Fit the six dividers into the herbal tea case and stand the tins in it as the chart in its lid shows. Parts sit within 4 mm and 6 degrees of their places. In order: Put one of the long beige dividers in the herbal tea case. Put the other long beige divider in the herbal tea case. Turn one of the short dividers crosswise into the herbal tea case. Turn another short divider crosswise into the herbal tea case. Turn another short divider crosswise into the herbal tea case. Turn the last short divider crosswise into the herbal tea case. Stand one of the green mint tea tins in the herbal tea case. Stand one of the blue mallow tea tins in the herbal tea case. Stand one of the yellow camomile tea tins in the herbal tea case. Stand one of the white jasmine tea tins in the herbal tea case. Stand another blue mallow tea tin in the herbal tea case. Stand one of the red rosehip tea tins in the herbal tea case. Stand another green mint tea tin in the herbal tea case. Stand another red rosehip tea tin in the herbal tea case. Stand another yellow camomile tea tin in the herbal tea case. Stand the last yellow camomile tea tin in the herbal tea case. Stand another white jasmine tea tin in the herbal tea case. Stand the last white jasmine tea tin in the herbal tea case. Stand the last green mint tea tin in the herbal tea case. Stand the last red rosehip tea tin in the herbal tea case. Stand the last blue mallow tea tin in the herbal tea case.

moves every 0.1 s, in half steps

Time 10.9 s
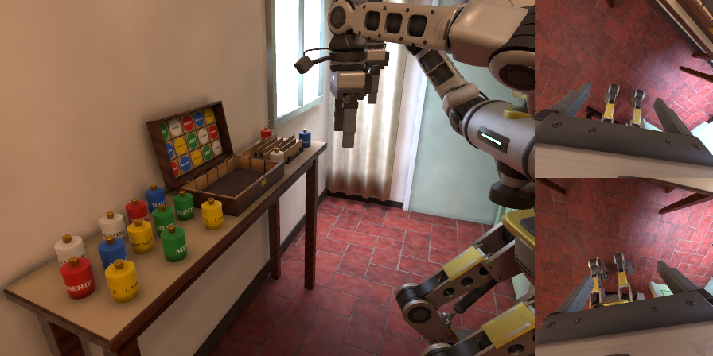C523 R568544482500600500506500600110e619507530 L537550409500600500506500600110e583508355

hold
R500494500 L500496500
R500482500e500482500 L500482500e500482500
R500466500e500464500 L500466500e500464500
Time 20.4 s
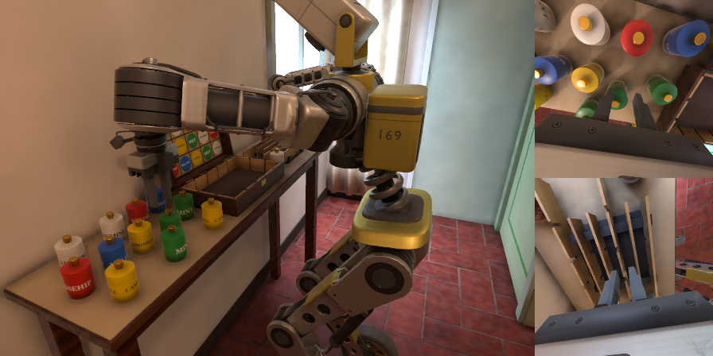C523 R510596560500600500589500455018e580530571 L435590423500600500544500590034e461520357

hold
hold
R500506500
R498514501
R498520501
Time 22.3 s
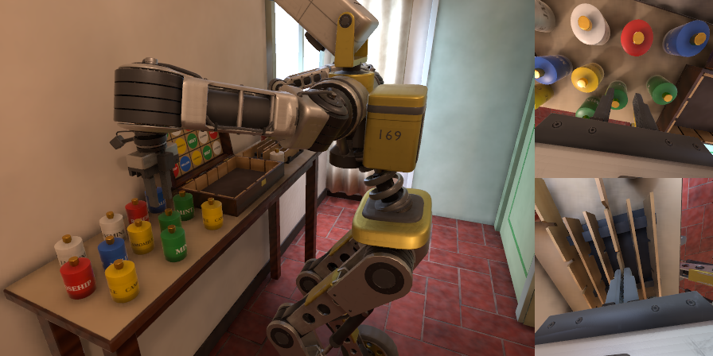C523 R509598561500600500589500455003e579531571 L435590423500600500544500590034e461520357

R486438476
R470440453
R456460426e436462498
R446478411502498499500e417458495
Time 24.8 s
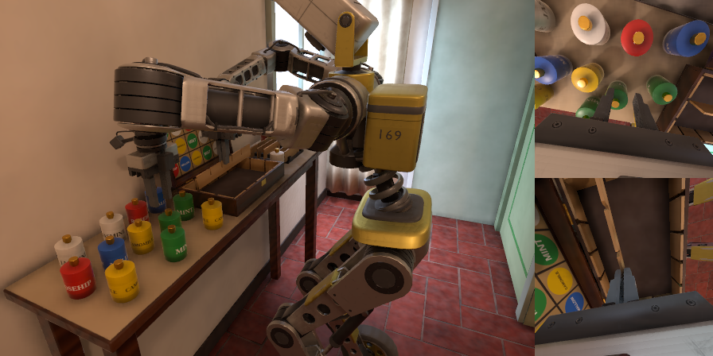C523 R465589486501600502589500455003e510516538 L435590423500600500544500590034e461520357

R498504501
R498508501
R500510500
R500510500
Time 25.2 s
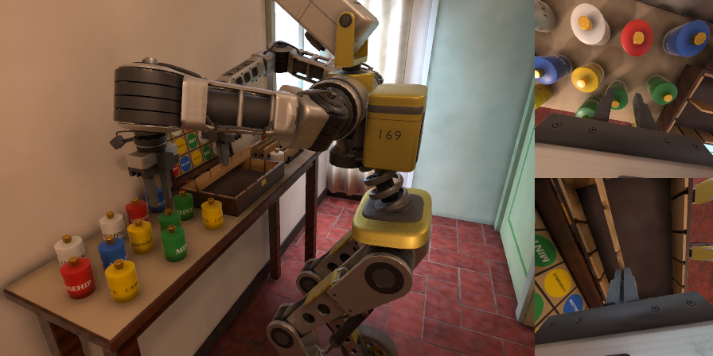C523 R465591486501600502589500455003e510517538 L435590423500600500544500590034e461520357

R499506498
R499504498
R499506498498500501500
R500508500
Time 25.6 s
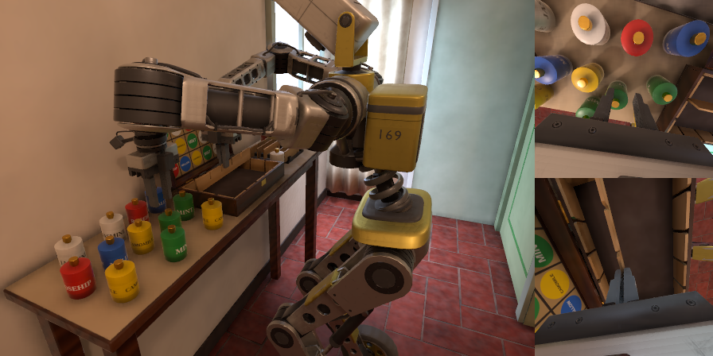C523 R465593486501600502589500455003e510518537 L435590423500600500544500590034e461520357

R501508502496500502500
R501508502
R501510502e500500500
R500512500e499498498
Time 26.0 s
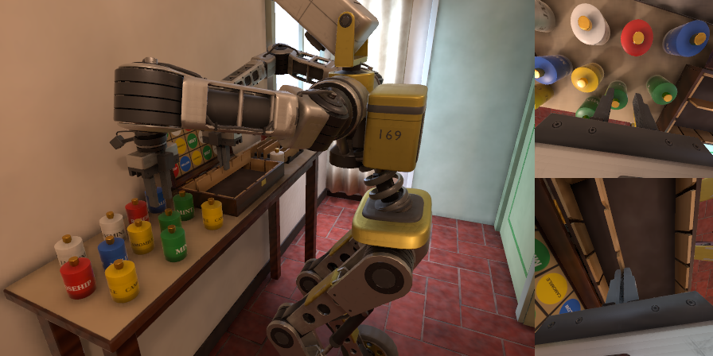C523 R465595486500600500589500455003e510519538 L435590423500600500544500590034e461520357

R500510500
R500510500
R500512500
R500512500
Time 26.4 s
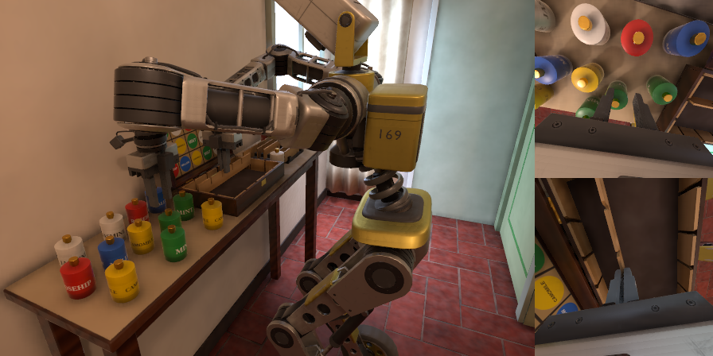C523 R465597486500600500590500455003e510520538 L435590423500600500544500590034e461520357

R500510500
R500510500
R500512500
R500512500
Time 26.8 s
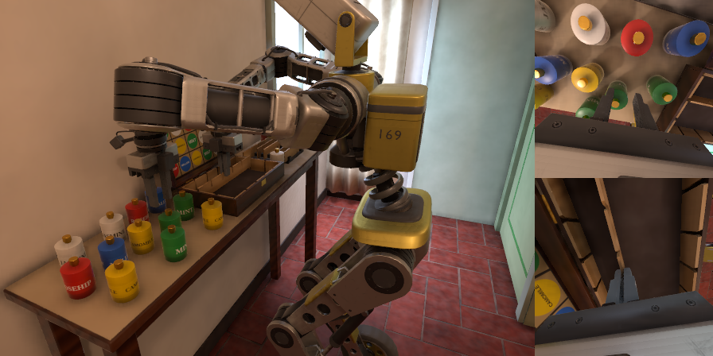C523 R465599486500600500590500455003e509521538 L435590423500600500544500590034e461520357

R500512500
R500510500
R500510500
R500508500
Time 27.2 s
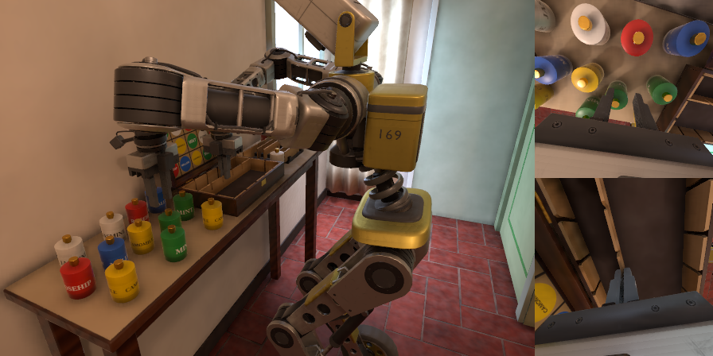C523 R465602486500600500589500455003e509522538 L435590423500600500544500590034e461520357

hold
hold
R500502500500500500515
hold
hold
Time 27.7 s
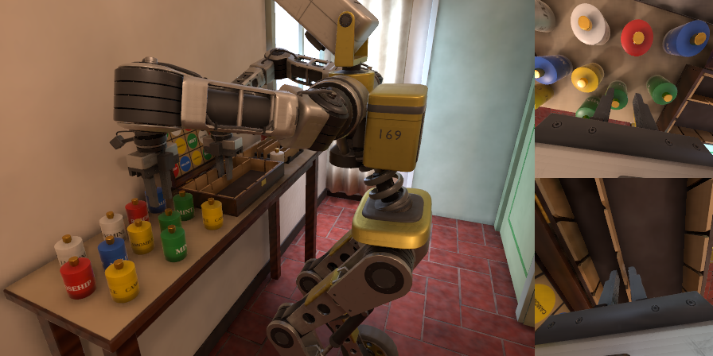C523 R465602486500600500589500455018e509523538 L435590423500600500544500590034e461520357

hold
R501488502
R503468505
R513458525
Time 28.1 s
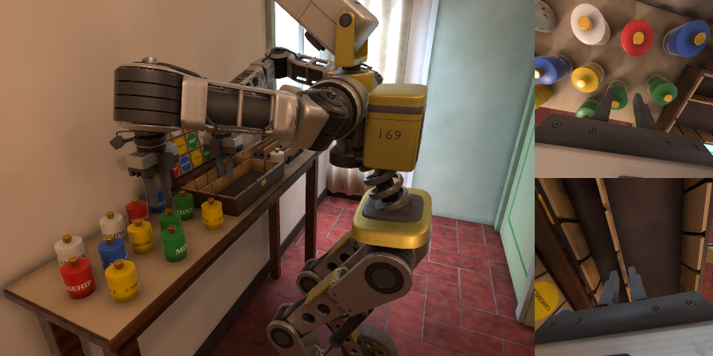C523 R465599487500600500590500455018e510521539 L435590423500600500544500590034e461520357

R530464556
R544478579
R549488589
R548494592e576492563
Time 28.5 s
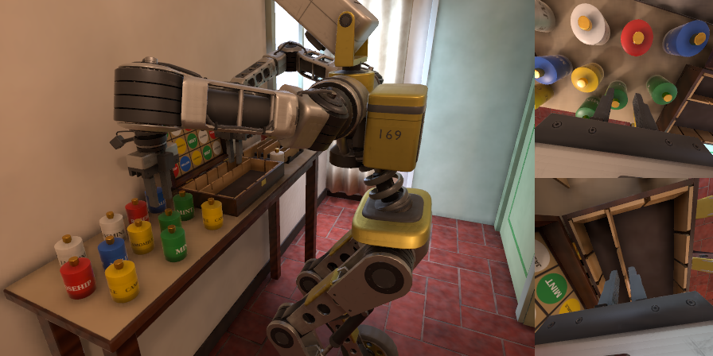C523 R473594502500600500590500455018e522518551 L435590423500600500544500590034e461520357

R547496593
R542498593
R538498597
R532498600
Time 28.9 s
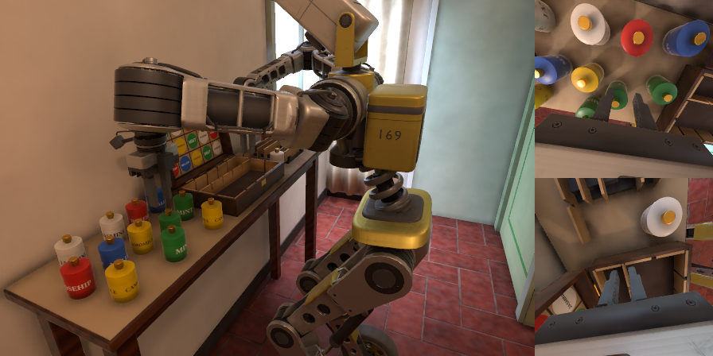C523 R482593522500600500589500455018e539519563 L435590423500600500544500590034e461520357

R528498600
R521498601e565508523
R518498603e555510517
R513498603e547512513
